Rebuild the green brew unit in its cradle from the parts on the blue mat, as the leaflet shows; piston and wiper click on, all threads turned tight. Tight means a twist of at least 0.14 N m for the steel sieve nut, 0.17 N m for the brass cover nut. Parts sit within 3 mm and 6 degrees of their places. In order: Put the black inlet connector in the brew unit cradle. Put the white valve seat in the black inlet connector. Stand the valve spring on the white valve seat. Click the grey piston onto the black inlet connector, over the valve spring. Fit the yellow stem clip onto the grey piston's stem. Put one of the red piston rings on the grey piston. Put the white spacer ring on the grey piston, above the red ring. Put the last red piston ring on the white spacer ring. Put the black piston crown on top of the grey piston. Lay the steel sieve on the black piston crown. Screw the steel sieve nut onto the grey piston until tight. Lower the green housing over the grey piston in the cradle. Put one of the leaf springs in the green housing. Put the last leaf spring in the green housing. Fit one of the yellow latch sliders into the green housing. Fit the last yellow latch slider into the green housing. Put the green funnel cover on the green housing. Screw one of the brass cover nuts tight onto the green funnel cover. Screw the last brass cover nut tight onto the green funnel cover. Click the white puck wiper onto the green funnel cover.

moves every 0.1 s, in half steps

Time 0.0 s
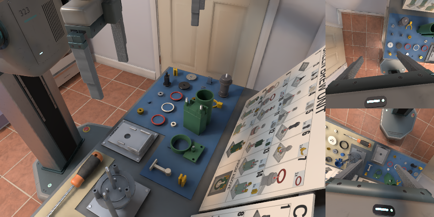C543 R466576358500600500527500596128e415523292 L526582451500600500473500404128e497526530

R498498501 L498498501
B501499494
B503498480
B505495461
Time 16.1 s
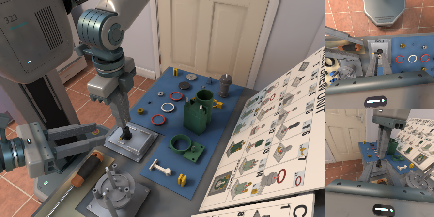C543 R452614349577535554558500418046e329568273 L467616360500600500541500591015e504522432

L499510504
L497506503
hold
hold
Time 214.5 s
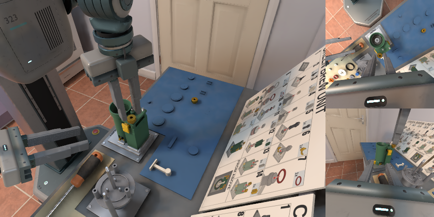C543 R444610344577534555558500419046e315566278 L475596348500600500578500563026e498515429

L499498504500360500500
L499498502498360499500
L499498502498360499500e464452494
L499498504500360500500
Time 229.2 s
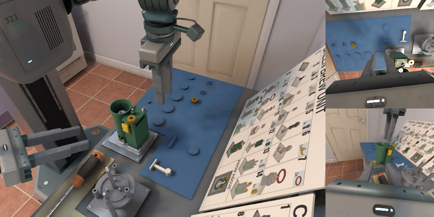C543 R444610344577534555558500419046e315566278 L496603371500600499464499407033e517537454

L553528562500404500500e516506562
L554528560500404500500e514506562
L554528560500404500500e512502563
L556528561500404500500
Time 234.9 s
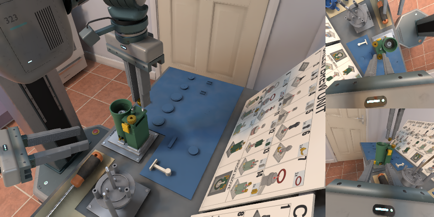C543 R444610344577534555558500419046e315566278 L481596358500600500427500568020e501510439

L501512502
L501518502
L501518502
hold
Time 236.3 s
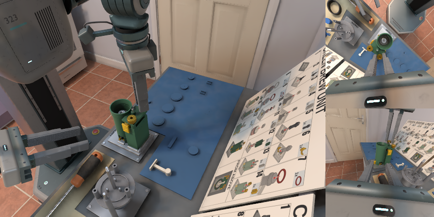C543 R444610344577534555558500419046e315566278 L481599358500600500477500597020e505517439

L501498502498640499500
L499498502498640499500
L499498502498640499500
L499498502500640500500
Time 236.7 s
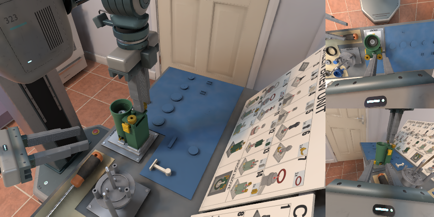C543 R444610344577534555558500419046e315566278 L481599358500600500554500584020e508523439

L499498502500640500500
L499498504500640500500e510534494
L499498504500640500500
L499498504500640500500
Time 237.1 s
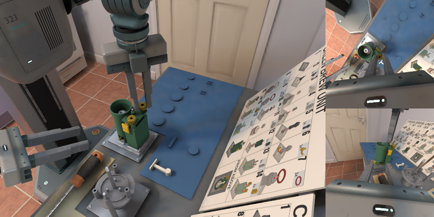C543 R444610344577534555558500419046e315566278 L481599358500600500598500519020e510529439

L499498504500640500500
L499498502500640500500
L499498502500640500500
L499498502500640500500e504526493
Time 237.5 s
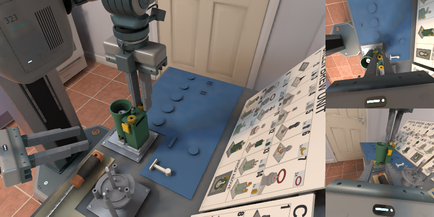C543 R444610344577534555558500419046e315566278 L481599358500600500582500442020e511535438

L499498502500640500500
L499498502500640500500
L499498504500640500500
L499498504498640499500
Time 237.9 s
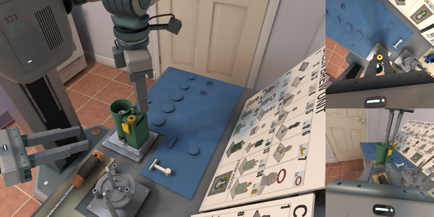C543 R444610344577534555558500419046e315566278 L481599358500600500515500401020e512539438

L499498504498640499500
L499498502500640500500e501516496
L499498502501640498500
L499498502501640498500
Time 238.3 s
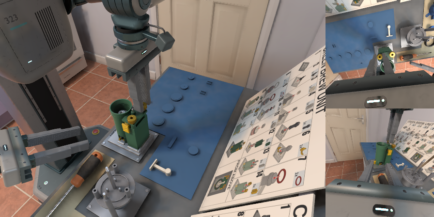C543 R444611344577534555558500419046e315566278 L481599358500600500439500421020e512542437

L499498502500640500500
L499498502500640500500
L499498504500634500500
L499498504499596498500
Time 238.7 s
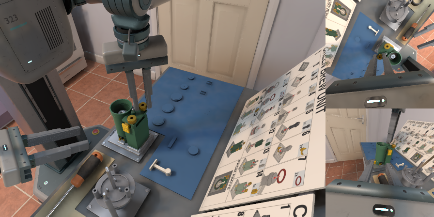C543 R444610344577534555558500419046e315566278 L481599358500600500401500488020e513545436

L499498504499554498510
L499498502500520500507
L499498502500504500500
hold
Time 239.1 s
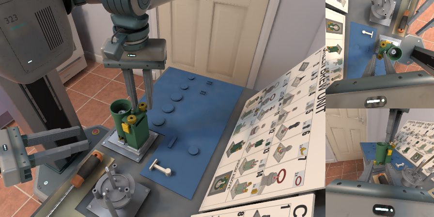C543 R444610344577534555558500419046e315566278 L481599358500600500401500512027e513546436

L499496504
L499484504
L499472504500492500500
L499474504500456500500
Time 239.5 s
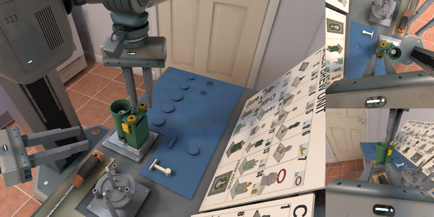C543 R444610344577534555558500419046e315566278 L481598358500600500401500511027e513545436

L499484504500412500500
L499492504500378500500
L499496502500364500500e497476503
L499498502498362499500
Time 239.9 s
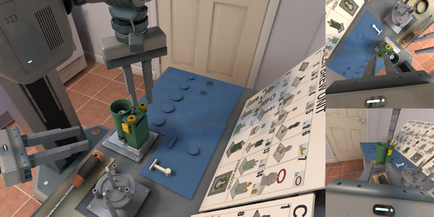C543 R444610344577534555558500419046e315566278 L481596358500600500411500455027e512542437

L499498502498360499500
L499498504498360501500
L499498504499360502500
L499498504499360502500
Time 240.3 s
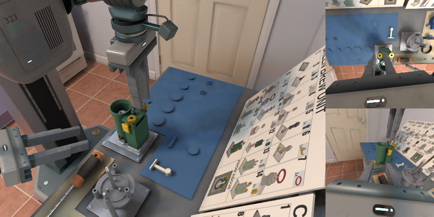C543 R444610344577534555558500419046e315566278 L481596358500600500461500408027e512538438

L499498502500360500500e493472502
L499498502500360500500
L499498502498360499500
L499496504498360499500
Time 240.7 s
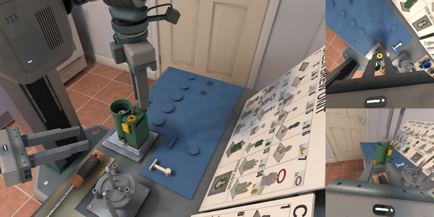C543 R444610344577534555558500419046e315566278 L481596358500600500549500413027e511533438

L499498504498360499500
L499498504500360500500e491470502
L499498502499360502500
L499498502499360502500
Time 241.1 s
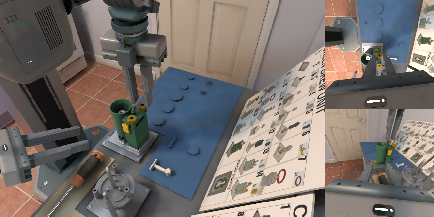C543 R444610344577534555558500419046e315566278 L481596358500600500597500475027e509528439

L499498502498360499500
L499498504500360500500e485462502
L499496504498360499500
L499498504500360500500
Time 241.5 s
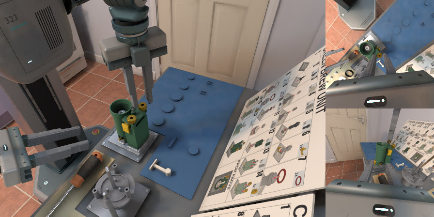C543 R444611344577534555558500419046e315566278 L481596358500600500590500544027e507522440

L499498502500360500500
L499498502500360500500
L499498502498360499500
L499496504500360500500
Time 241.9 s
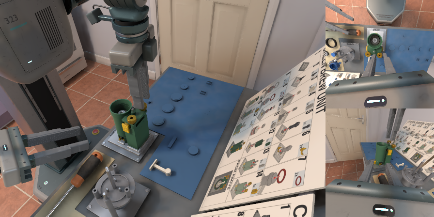C543 R444610344577534555558500419046e315566278 L481596358500600500521500598027e504516440

L499498504500360500500
L499498504500360500500e471452494
L499500502500366500500
L499512502500404500500
